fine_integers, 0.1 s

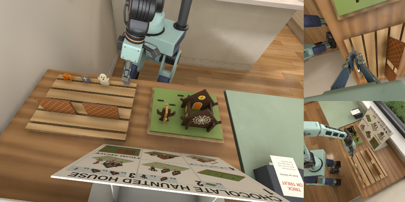R 398 68 81, 8 -21 -97, 94 35 0, 7. Camera 772 340 545, -54 -21 -81, -45 89 7
39801,6789,8115,16774,24285,-1967,691

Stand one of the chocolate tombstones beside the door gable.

39661,11786,9104,16760,24298,-2024,0
